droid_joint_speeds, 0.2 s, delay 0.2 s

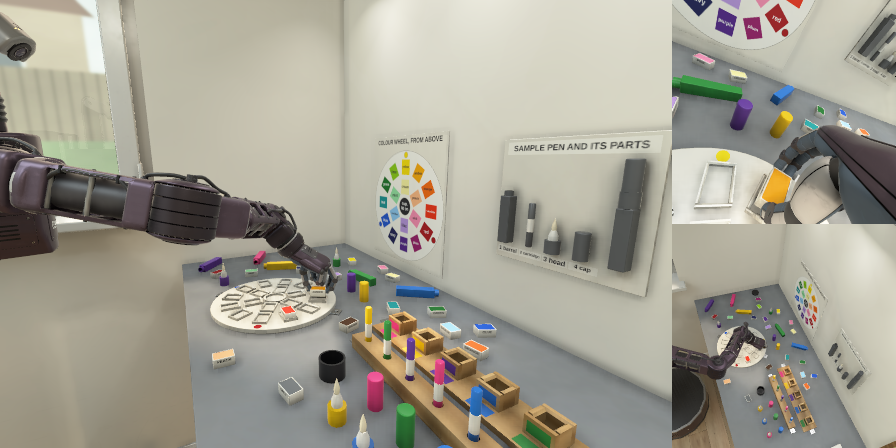R joints 77 49 -93 91 41 -69 102, 599 -257 46, 14 14 -98, 73 -68 1, 31, tips 12 17 104, 20 61 105, 6 61 105, -8 35 47, -18 35 43. Torso joints 619. Base. Camera 168 -892 349, 60 78 -19, 79 -61 -1

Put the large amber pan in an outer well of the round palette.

[0.02, -0.02, -0.14, -0.03, -0.02, 0.09, 0.09, 0.79, 0.000, 0.000, 0.000, 0.000, 0.000, 0.000, 0.000, 0.000, 0.000, 0.000, 0.000, 0.000, 0.000, 0.000, 0.000, 0.007, 0.000, 0.000, 0.00]
